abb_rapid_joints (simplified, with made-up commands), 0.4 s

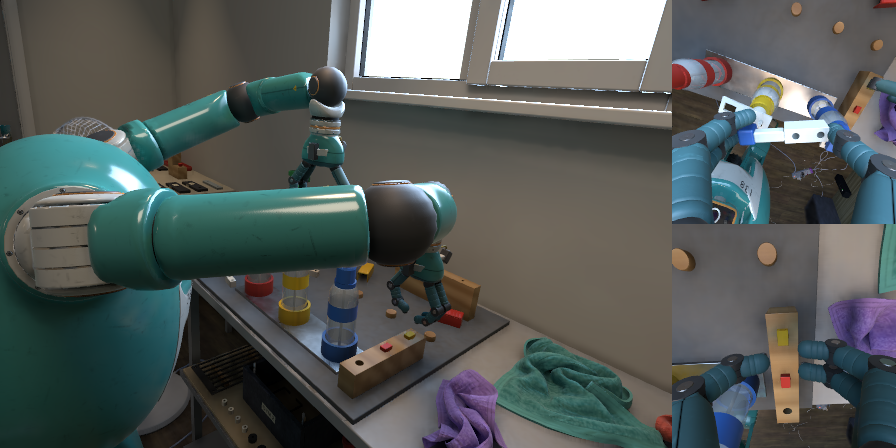R joints 101 50 -86 78 -79 82 -57, 550 -166 110, -1 0 -100, 26 -97 0, 25, tips 0 -21 130, 12 20 131, -12 20 131. L joints 119 42 -73 92 -67 98 20, 415 15 289, 0 1 -100, 53 -85 -1, 76, tips 0 50 145, 12 -35 146, -12 -51 146. Torso joints 474. Base. Camera 85 -706 510, 44 85 -31, 90 -43 8
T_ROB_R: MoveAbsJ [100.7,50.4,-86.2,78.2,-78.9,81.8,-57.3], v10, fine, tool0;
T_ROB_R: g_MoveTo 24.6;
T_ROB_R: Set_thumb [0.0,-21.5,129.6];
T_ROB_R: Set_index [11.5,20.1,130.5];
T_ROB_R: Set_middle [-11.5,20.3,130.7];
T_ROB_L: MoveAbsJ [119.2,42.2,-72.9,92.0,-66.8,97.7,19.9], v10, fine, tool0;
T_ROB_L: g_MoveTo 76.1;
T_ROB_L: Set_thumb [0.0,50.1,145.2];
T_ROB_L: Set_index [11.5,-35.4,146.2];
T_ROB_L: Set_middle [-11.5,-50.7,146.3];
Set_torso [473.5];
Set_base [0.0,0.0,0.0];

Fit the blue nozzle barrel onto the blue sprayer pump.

T_ROB_R: MoveAbsJ [100.8,50.5,-86.2,78.4,-78.9,81.8,-57.2], v10, fine, tool0;
T_ROB_R: g_MoveTo 24.7;
T_ROB_R: Set_thumb [0.0,-22.1,129.7];
T_ROB_R: Set_index [11.5,20.2,130.4];
T_ROB_R: Set_middle [-11.5,20.4,130.6];
T_ROB_L: MoveAbsJ [121.1,28.0,-70.8,81.7,-69.2,98.1,2.6], v300, fine, tool0;
T_ROB_L: g_MoveTo 60.4;
T_ROB_L: Set_thumb [0.0,40.6,145.2];
T_ROB_L: Set_index [11.5,-34.3,146.2];
T_ROB_L: Set_middle [-11.5,-36.6,146.3];
Set_base [-0.1,0.0,0.0];
